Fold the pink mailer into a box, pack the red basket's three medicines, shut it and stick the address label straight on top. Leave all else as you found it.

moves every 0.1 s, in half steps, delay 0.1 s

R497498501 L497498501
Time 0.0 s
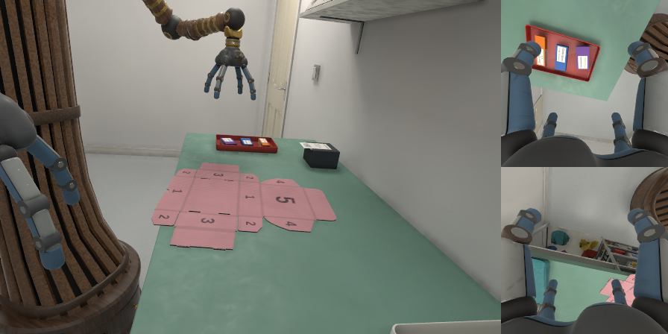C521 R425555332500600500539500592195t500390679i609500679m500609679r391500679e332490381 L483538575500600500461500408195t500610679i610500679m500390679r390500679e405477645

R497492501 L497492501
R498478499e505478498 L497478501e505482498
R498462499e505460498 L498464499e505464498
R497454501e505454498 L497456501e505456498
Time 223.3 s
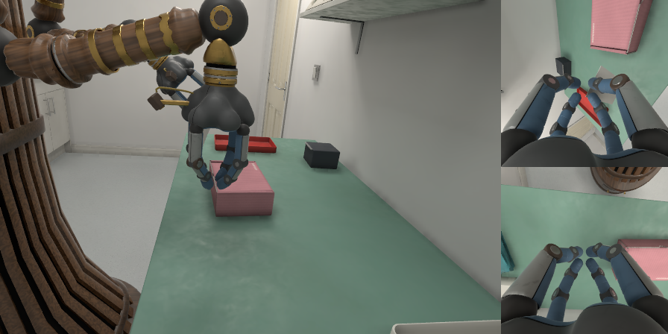C521 R489556387500600500554500584016t500482679i518500679m500518679r482500679e387508389 L472538488575564515470554422027t500523679i524500678m500477679r476500679e327499527

L528496468500516500500e531510497
L535496460500516500500
L539496455500516500500
R498498499 L542496454500518500500
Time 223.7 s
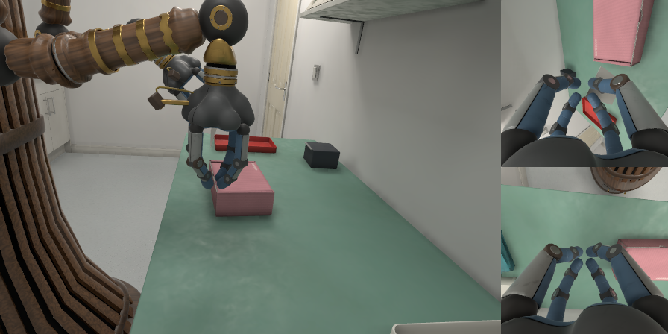C521 R489556388500600500554500584016t500482679i518500679m500518679r482500679e387508389 L479537480576564507461554426027t500523679i524500678m500477679r476499679e334501527

L544498453500518500500r500501500
L544498453498518499500
L542498454498518499500
L539498457500516500500
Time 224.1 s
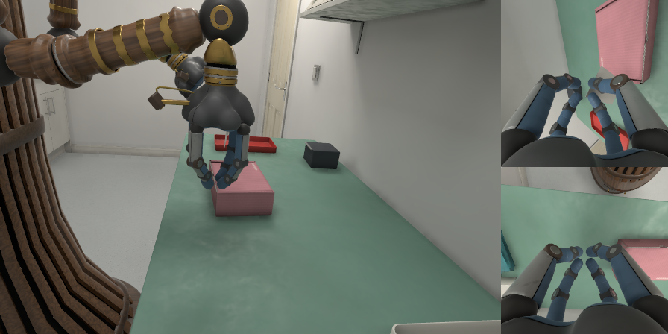C521 R489555387500600500554500584016t500482679i518500679m500518679r482500679e387508389 L490537469577564496451554432027t500523679i524500678m500477679r476500679e344505523

L535498460500516500500
L534498462498516499500
L536498463498516499500
L535500460500516500500
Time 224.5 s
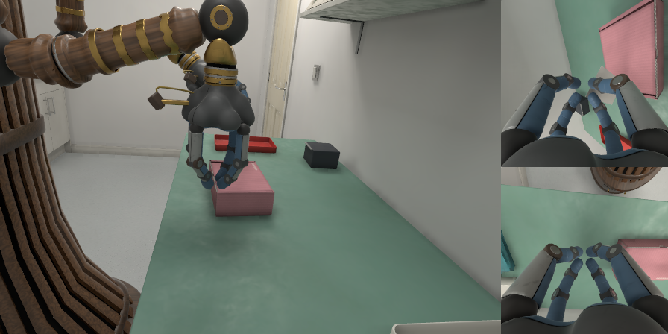C521 R489555387500600500554500584016t500482679i518500679m500518679r482500679e387508389 L498537460576564487443554438027t500523679i524500678m500477679r476500679e353507518

L535500460500516500500
L534500464500516500500
L533500466500516500500
L528500468498516499500
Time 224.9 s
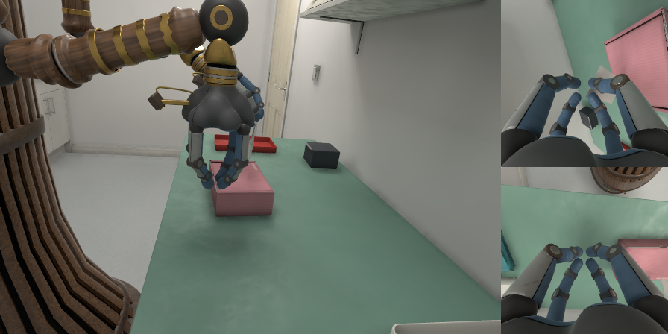C521 R489555387500600500554500584016t500482679i518500679m500518679r482500679e387508389 L507538451573564478436555446027t500523679i524500678m500477679r476500679e362508513

L524500471498514499500r500499500
L521500478500512500500
L518500481500512500500
L513504484499510502500
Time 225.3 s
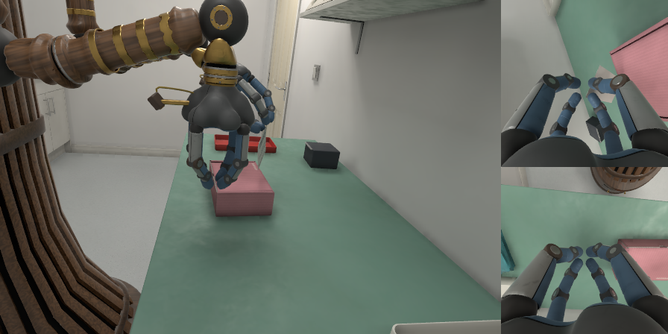C521 R489555387500600500554500584016t500482679i518500679m500518679r482500679e387508389 L513538444571564471431555453027t500523679i524500678m500477679r476500679e369508509

L513502484498506499500
L510504487500504500500
L506502490500506500500
L504500495r500500501
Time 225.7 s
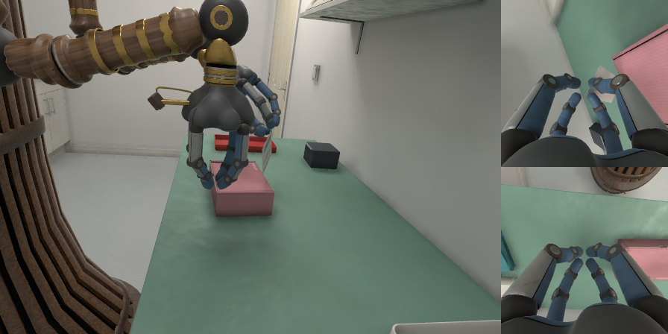C521 R489555387500600500554500584016t500482679i518500679m500518679r482500679e387508389 L516539441569565467428554456027t500523679i524500678m500477679r476500679e373508507

L500500500
hold
Lr501501500
hold
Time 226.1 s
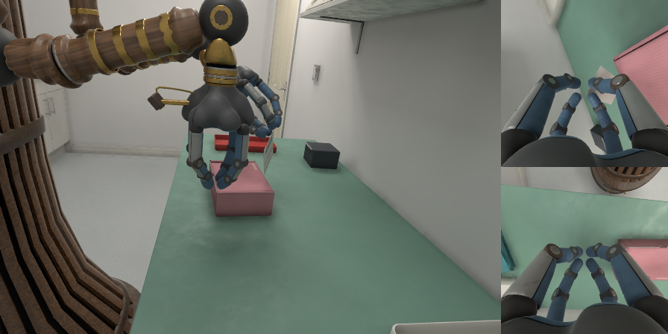C521 R489555387500600500554500584016t500482679i518500679m500518679r482500679e387508389 L517540440569564466428554457027t500523679i524500678m500477679r476500680e374508506

Lr501501499
hold
R499498504 Lr500500499
hold
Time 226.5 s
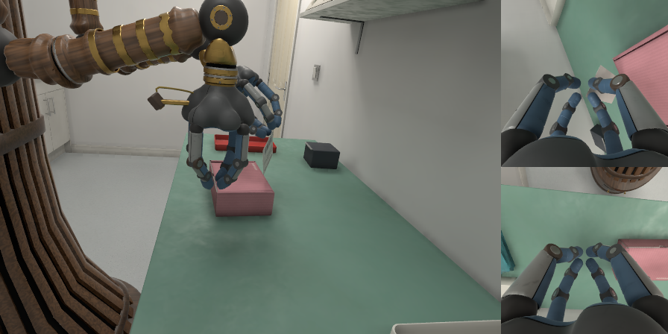C521 R489555387500600500554500584016t500482679i518500679m500518679r482500679e387508389 L516540440569564466428554457027t500523679i524500678m500477679r477501679e374508507

hold
hold
L497510501r499499500
L497518501
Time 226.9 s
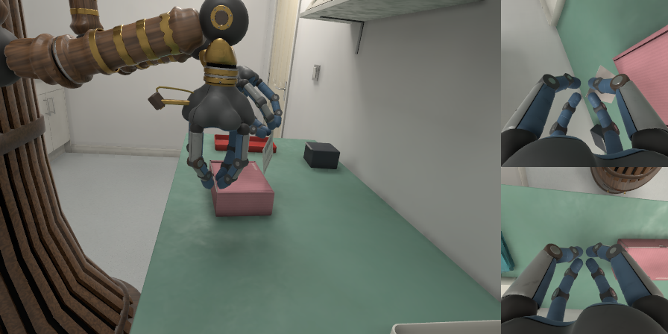C521 R489555388500600500554500584016t500482679i518500679m500518679r482500679e387508390 L517540440569564466428554457027t500523679i524500678m500477679r477500679e374508507

L495516502
L492510503
L487506506
L482500508
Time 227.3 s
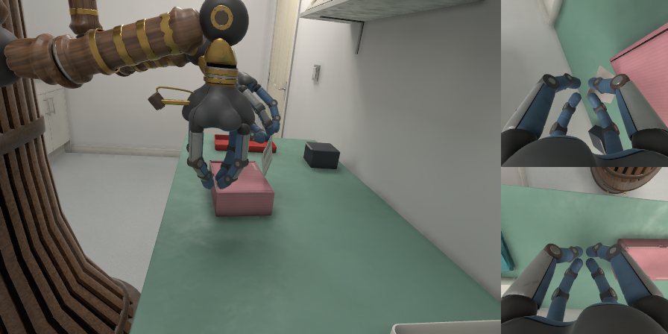C521 R489555388500600500554500584016t500482679i518500679m500518679r482500679e387508390 L516543440569564466428554457027t500523679i524500678m500477679r476500679e373508507

L477498510
L473500513r500501501
L471502512
L471504512
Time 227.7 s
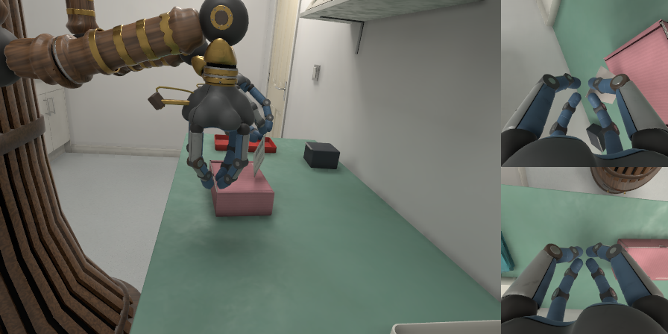C521 R489555388500600500554500584016t500482679i518500679m500518679r482500679e387508390 L511544443569564466428554457027t500523679i524500678m500477679r476500679e369508510

L469506513
L468506515
L468508515
L471508512
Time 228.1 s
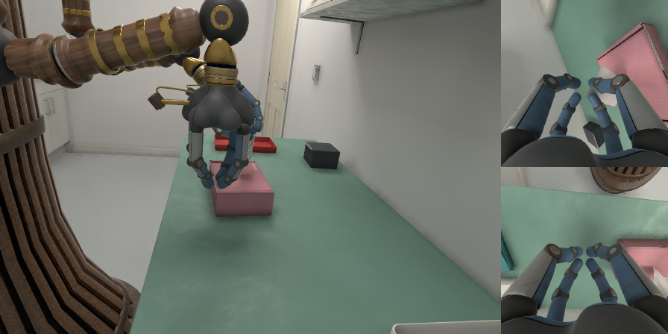C521 R489555388500600500554500584016t500482679i518500679m500518679r482500679e387508389 L504545446569564466428554457027t500523679i524500678m500477679r476500679e362508513

L471512512r500500499
L474512511e481498520
L484508509
hold
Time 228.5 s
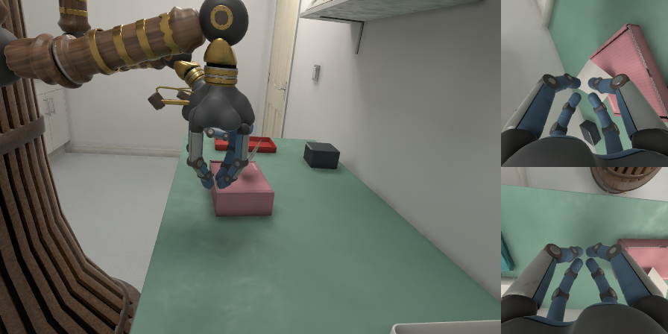C521 R489555388500600500554500584016t500482679i518500679m500518679r482500679e387508389 L499548448569564466428554457027t500523679i524500678m500477679r476500679e357507517

hold
hold
hold
hold
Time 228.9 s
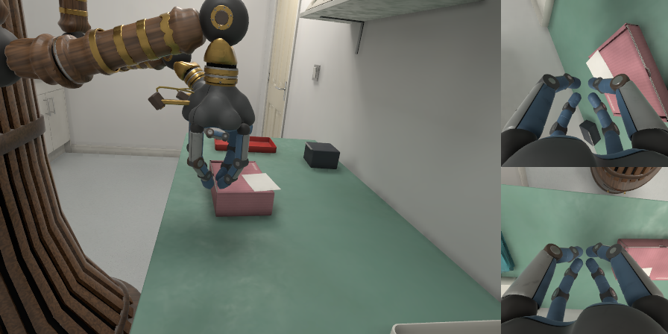C521 R489555388500600500554500584016t500482679i518500679m500518679r482500679e387508389 L499548448569564466428554457027t500523679i524500678m500477679r476500678e357507518

hold
Lt500488500i492500500m500492500r508500500
Lm500490501
Lt500486498i492500499m500481506r508500499
Li492500499m500481506r508500499
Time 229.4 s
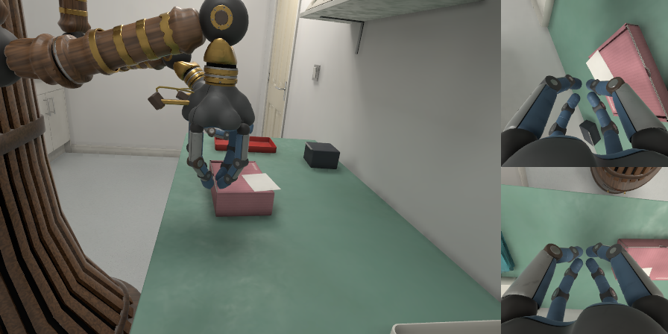C521 R489555388500600500554500584016t500482679i518500679m500518679r482500679e387508389 L499548448569564466428554457024t500515680i519500679m500472679r481500679e357507518

Li492500499m500480505r508500499
Li492500499m500480503r508500499
Lm500480502
Lm500480501
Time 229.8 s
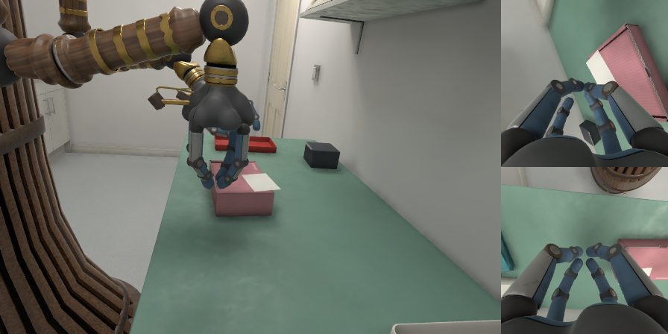C521 R489555388500600500554500584016t500482679i518500679m500518679r482500679e387508389 L499548448569564466428554457041t500509678i513500679m500449685r487500679e357507518

Lm500479500
Lm500479499
Lm500479498
Lm500479497
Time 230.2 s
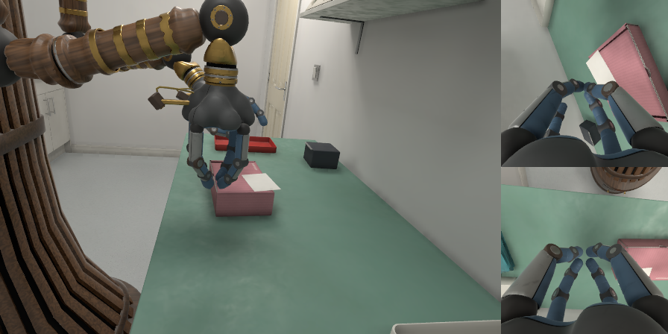C521 R489555388500600500554500584016t500482679i518500679m500518679r482500679e387508389 L499548448569564466428554457066t500510679i512500680m500424686r488500680e357507518

R499500502502500501500t500497500i502500500m500503500r498500500 L494500498501500503500m500480496
R516504509514498503500t500492500i508500500m500509500r492500500 L480508490508504512500m500480495
R533508515527496507500t500487500i513500500m500514500r487500500 L465516484515506521500m500480493
R538510517535496510500t500483500i517500500m500517500r483500500 L462520481519506527500m500482493
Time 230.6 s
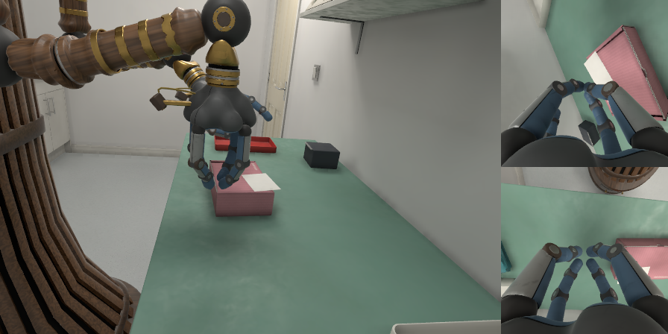C521 R490556389499600504554497584021t500479679i520500679m500520678r480500679e390508389 L496549447566568467425552459091t500510679i512500680m500399682r488500680e357507517

R540510518535496510500t500485499i516500500m500516500r484500500 L465520480520506530500m500485493
R539510520535496510500t500491499 L465520484520508530500m500486493
R538510519535496510500t500496500 L467520487519508529500m500488493
R537510521534498507500 L470520488519506529500m500488493
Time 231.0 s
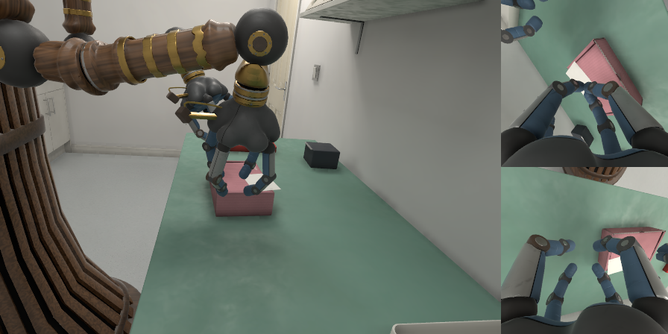C521 R500559394490595530552479583057t500461678i538500678m500538678r462500679e404506387 L488554443548584475414541470111t500510679i512500680m500379674r488500680e364508512

R537510521534498507500 L471522491520508530500m500490493
R537510521534496507500 L475522492520508530500m500490493
R538510519534496507500 L480522492520506530500m500491493
R537512521533496509500 L483520495519506529500m500493494
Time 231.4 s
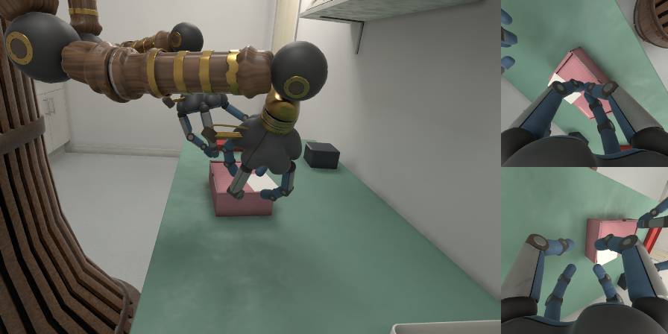C521 R508561399483583553552461576060t500460679i540500678m500540678r460500679e418502384 L482560441528595487405525480124t500510679i512499680m500366666r488500680e374508505

R539512522533496509500 L484522496519508527500m500496496
R535510520529498507500 L488528497513506520500
R531510519527498507500 L491534496508502512500
R519506516520500504500 L491544496506502507500
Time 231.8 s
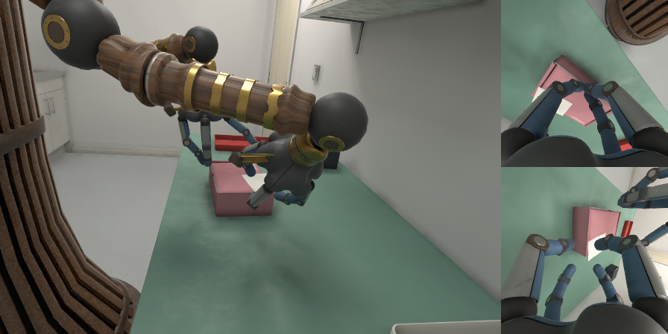C521 R517564404475565572553447566060t500460679i540500678m500540678r460500679e436494380 L478566440509600498401508488130t500510679i512499680m500360661r488500680e384506497

R505500509 L493556495
L495550496
R495496502498500499500 L494534498
L497524501
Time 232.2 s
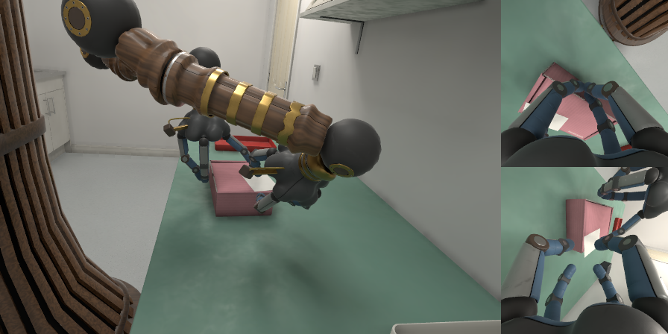C521 R520564406474557578554442561060t500460679i540500678m500540678r460500679e443490378 L477577439505600502401505489130t500510679i512499680m500360660r488500680e386506496

L499520502
L499514502
L497508501
R497498501 L497504501
